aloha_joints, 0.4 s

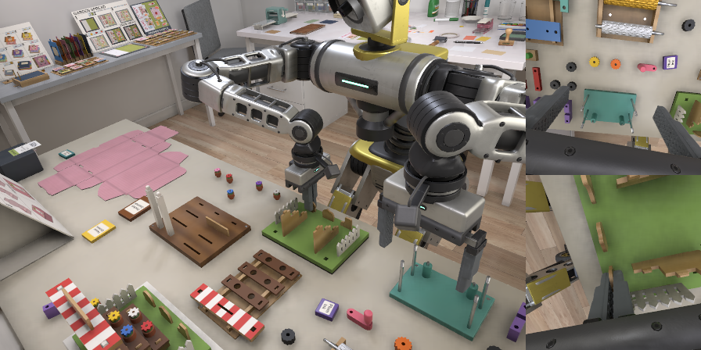R joints 95 15 -106 128 -95 75 16, 253 -16 35, 0 0 -100, 99 12 0, 3. L joints 110 73 -92 110 -79 104 -142, 380 344 197, 0 0 -100, 0 -100 0, 110. Torso joints 295. Base. Camera 770 544 617, -48 -69 -54, -77 63 -12
[1.915, 1.279, -1.607, 1.925, -1.372, 1.811, -2.473, 1.00, 1.659, 0.261, -1.854, 2.228, -1.664, 1.313, 0.274, 0.03, 0.295, 0.000, 0.000, 0.000]

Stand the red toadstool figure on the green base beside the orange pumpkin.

[1.915, 1.278, -1.607, 1.925, -1.372, 1.811, -2.473, 1.00, 1.650, 0.258, -1.865, 2.224, -1.679, 1.308, 0.276, 0.00, 0.295, 0.000, 0.000, 0.000]
